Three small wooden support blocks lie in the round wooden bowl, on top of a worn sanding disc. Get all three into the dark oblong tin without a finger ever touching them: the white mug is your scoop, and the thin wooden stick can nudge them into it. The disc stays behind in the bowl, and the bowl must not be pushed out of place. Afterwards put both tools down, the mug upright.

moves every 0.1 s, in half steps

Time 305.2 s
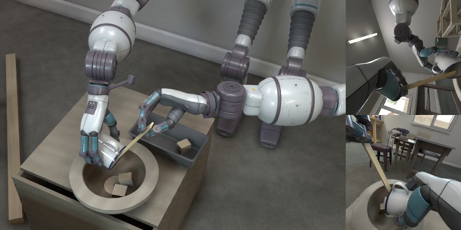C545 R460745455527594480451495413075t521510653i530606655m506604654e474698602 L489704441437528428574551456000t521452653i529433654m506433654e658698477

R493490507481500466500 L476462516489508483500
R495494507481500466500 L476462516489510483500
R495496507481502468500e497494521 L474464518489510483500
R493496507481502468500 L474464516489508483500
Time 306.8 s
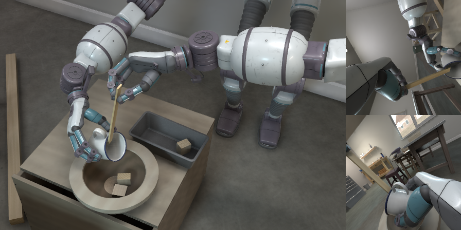C545 R459743457576543451448495415075t521510653i530606655m506604654e486706604 L472686453442534426580510441000t522452653i529432655m506434654e630640442

R500506500494500489500 L485494508497500492500
R500506500494500489500 L487494506497500492500
R504508499492500489500 L489496506497500492500
R506508497492500489500 L493498507497500492500
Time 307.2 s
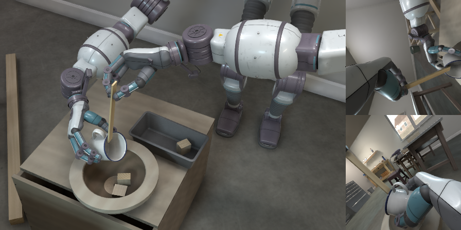C545 R459744457578536450448495415075t521510653i530606655m506604654e490709601 L470686454443535425581506441000t522452653i529432654m506434654e625634441

R507508495494500489500 L495500505497500492500
R505508495494500489500 L494498503497500494500
R504506497495500493500 L494500503497500494500
R502504500497500494500
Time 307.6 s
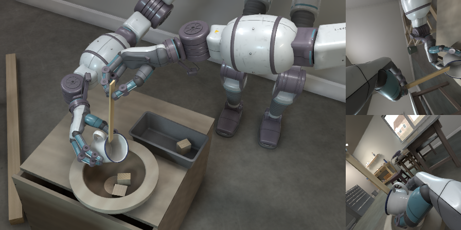C545 R460745456581528448447495415075t521510653i530606655m506604654e493711598 L469686455445536425581500441000t522452653i529432654m506434654e621630441

hold
L500500500
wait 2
L508496497
L519490491
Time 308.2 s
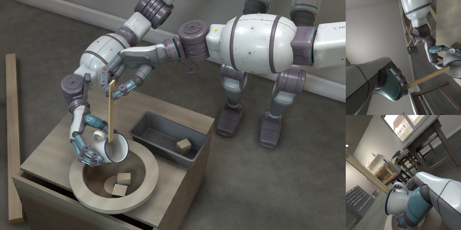C545 R460745456581527448447496415075t521510653i530606655m506604654e493712597 L469686454445536425581500441000t522452653i529432654m506434654e621629441

R500498498500500502500 L532484483
R498498498501496504500 L538482480500496500500e537482489
R495494493502490512500 L536490485500490502500e527496494
R492492489503482520500 L531500491501482504500e514518500
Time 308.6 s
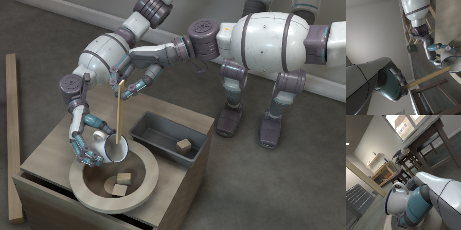C545 R460745456582530451450495414075t521510653i530606655m506604654e491711596 L476682451447536423583500444000t522452653i529432654m506434654e627626439

R489486483504476526500 L526512500501474506500e501542508
R487486482506472529500 L523514505501470506500e492550511
R487484480507472531500 L521516507501470508500e486552514
R487486482507472531500 L521516507501470508500
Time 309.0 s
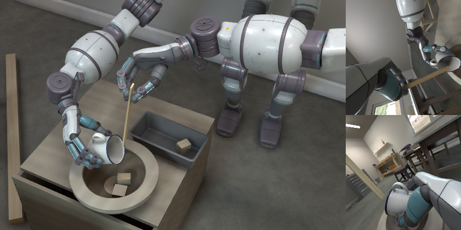C545 R458744453582547467468490406075t521510653i530606655m506604654e481704589 L481685451461535415591505460000t522452653i529432654m506434654e627635441

R489486481505472532500 L521516505499470506500t502479492
R489486481505472532500 L521516505499468506500
R491486481507472531500 L521516505499468506500
R491486481507472531500 L521518505501470508500e477546524
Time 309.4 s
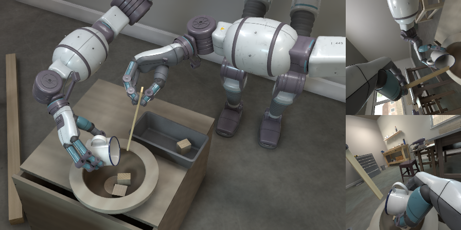C545 R456742450576563482486489402075t521510653i530606655m506604654e473697581 L486688451475534409597509477000t522452653i529432654m506434654e624645445

R491488483505476534500 L523522505501474510500e483544523
R496492486503482534500 L527534502501476510500e493548521
R501500490502488538500 L531550502500482514500e509556521
R503506492500494540500 L534562499498488516500e525558521
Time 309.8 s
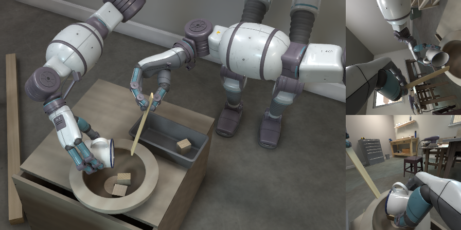C545 R454741448558581496504491400075t521510653i530606655m506604654e467691576 L492694451490534407598517495000t522452653i529432654m506434654e623655449

R505508493498498543500 L538572498499494518500e535560519
R505510495496500541500 L538574498501494518500e537556521
R507512495496500541500 L536574497500494516500e533554521
R510514497496500539500 L530570498500496514500e526548525
